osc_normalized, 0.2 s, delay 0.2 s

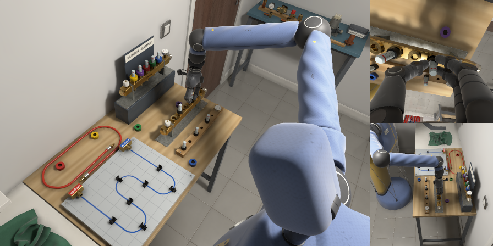R 780 -488 135, 0 0 -100, 42 -91 0, 13, tips 0 -18 176, 15 18 177, -15 17 177. Camera 85 302 1118, 45 -49 -75, -67 -74 9

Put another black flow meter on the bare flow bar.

[0.007, 0.001, -0.001, -0.001, 0.001, -0.578, 1.00, 0.000, -0.009, 0.006, 0.000, 0.006, 0.003, 0.000, 0.007, 0.000]
